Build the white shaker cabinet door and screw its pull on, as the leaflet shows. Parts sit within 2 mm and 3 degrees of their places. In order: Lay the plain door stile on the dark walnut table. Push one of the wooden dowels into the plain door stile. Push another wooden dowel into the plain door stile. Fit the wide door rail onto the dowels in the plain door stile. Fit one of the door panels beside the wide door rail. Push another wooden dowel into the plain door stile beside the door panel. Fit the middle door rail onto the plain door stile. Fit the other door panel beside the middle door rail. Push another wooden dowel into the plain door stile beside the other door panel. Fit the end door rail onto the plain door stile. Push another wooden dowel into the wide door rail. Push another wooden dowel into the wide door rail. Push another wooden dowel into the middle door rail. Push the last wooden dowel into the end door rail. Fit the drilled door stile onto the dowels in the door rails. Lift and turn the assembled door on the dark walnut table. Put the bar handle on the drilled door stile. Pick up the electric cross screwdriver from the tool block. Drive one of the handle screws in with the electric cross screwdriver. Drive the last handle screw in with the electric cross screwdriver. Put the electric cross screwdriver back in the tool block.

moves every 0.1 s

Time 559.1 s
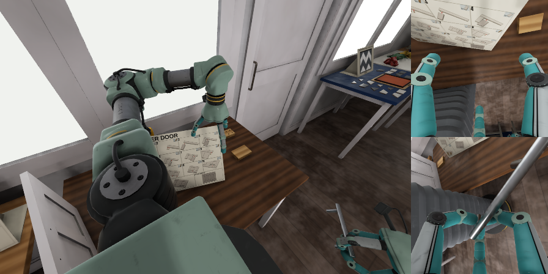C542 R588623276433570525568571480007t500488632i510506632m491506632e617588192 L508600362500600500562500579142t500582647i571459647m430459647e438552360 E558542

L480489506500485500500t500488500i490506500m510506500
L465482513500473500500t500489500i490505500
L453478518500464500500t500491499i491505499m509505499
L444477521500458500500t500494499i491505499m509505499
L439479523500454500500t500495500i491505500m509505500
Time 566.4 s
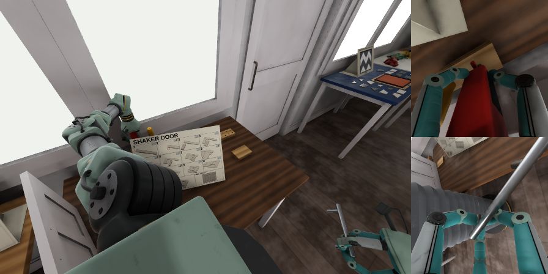C542 R588622276433570525568571480007t500488632i510506632m491506632e618588191 L404649405500600500414500449041t500526645i526485645m474485645e410578335 E558542

Li472514486m528513486
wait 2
L500490498
L500482498
L500468498
L500455498i471514485
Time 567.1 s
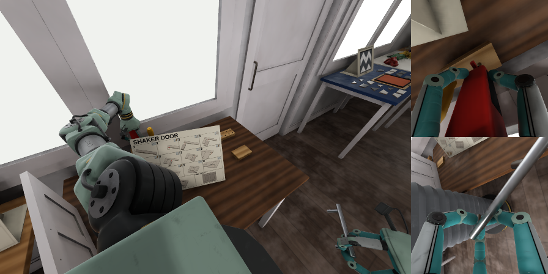C542 R588622276433570525568571480007t500488632i510506632m491506632e618588191 L404645405500600500414500449041t500526645i526485646m474485645e408576334 E558542

L502438497500501499500e492473500
L506426495500504499500
L513419493500508499500
L519418490500512500500
L523419489500514501500
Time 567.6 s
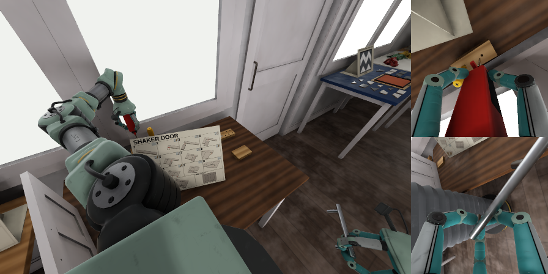C542 R588623276433570525568571480007t500488632i510506632m491506632e618588191 L406619403501600501411501454041t500525645i526485646m474485645e404564332 E558542

L524422488499515500500e498462502
Re500500502 L521433490499513500500e501466502
L517448492499510500500e503470502
L510467494500506500500e502480501
Li471513485m529513486e502488502
